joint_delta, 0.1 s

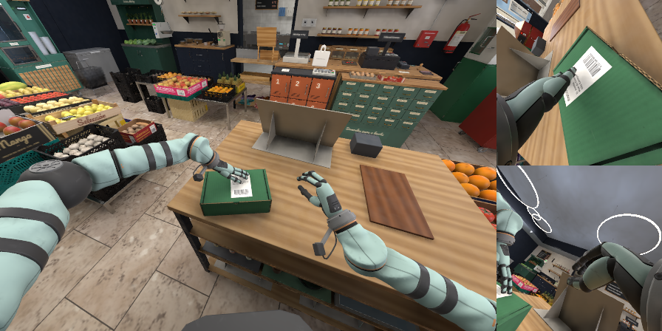R joints 5 58 -29 139 -48 -40 117, 426 -177 1066, 83 40 -38, 39 5 92, 14, tips 13 26 104, 18 53 105, 3 53 105. L joints 83 40 -81 75 -95 55 131, 564 56 935, 10 13 -99, -21 97 11, 27, tips 47 -87 63, 22 -121 80, 3 -132 82. Torso joints 283. Base. Camera 122 -6 1418, 74 -5 -67, -6 -100 0

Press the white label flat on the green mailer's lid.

R500500500501501500500499t500500500i500500500m500500500 L515501496503498516505498t500500501i500502502m501505506 B500500500
